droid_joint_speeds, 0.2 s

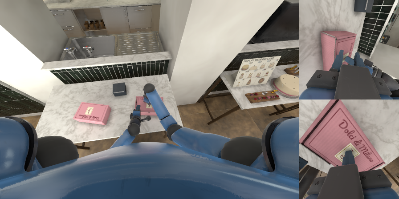R joints -28 18 84 -2 -100 -30, 503 4 97, 5 0 -100, 85 -53 5, 0. L joints -38 -25 119 -41 -49 141, 424 88 138, 85 -3 -53, 53 -2 85, 36. Torso joints 757. Base. Head 0 60. Camera 97 1 865, 50 0 -87, 0 -100 0

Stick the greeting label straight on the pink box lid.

[-0.02, -0.03, -0.11, 0.00, 0.13, 0.03, 1.00, 0.89, -0.35, 0.30, 0.71, 0.58, -0.93, 0.37, 0.001, 0.000, 0.000, 0.00, 0.00, 0.00]
